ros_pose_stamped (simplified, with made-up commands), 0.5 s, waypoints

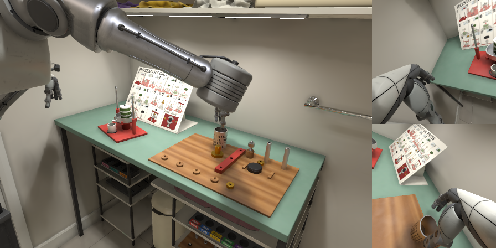R 640 -443 974, -1 1 -100, 90 44 0, 73, tips 11 6 134, 26 95 136, 7 95 135, -11 43 71. L 370 236 1032, 0 0 -100, -82 -57 0, 104, tips 9 10 133, 25 -112 135, 6 -113 135, -11 -113 131. Base. Camera -316 -718 1370, 84 38 -38, 43 -90 3
right_pose: {position: {x: 0.6403, y: -0.4434, z: 0.9738}, orientation: {x: -0.531, y: -0.847, z: -0.003, w: 0.006}}
right_gripper: {position: 0.0727}
right_thumb: {thumb_x: 0.0113, thumb_y: 0.0061, thumb_z: 0.1340}
right_index: {index_x: 0.0257, index_y: 0.0948, index_z: 0.1357}
right_middle: {middle_x: 0.0068, middle_y: 0.0952, middle_z: 0.1354}
right_ring: {ring_x: -0.0107, ring_y: 0.0432, ring_z: 0.0710}
left_pose: {position: {x: 0.3703, y: 0.2358, z: 1.0320}, orientation: {x: 0.887, y: -0.461, z: -0.001, w: 0.001}}
left_gripper: {position: 0.1037}
left_thumb: {thumb_x: 0.0088, thumb_y: 0.0100, thumb_z: 0.1331}
left_index: {index_x: 0.0249, index_y: -0.1124, index_z: 0.1349}
left_middle: {middle_x: 0.0065, middle_y: -0.1126, middle_z: 0.1353}
left_ring: {ring_x: -0.0113, ring_y: -0.1132, ring_z: 0.1313}
base: {forward: 0.0000, left: 0.0000, turn_left: 0.000}

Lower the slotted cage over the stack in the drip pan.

right_pose: {position: {x: 0.6413, y: -0.4518, z: 0.9727}, orientation: {x: -0.544, y: -0.839, z: -0.004, w: 0.007}}
right_gripper: {position: 0.0724}
right_thumb: {thumb_x: 0.0116, thumb_y: 0.0061, thumb_z: 0.1340}
right_index: {index_x: 0.0257, index_y: 0.0950, index_z: 0.1357}
right_middle: {middle_x: 0.0067, middle_y: 0.0947, middle_z: 0.1354}
right_ring: {ring_x: -0.0107, ring_y: 0.0434, ring_z: 0.0708}
left_pose: {position: {x: 0.3703, y: 0.2359, z: 1.0319}, orientation: {x: 0.887, y: -0.461, z: 0.000, w: 0.002}}
base: {forward: 0.0000, left: 0.0002, turn_left: 0.000}
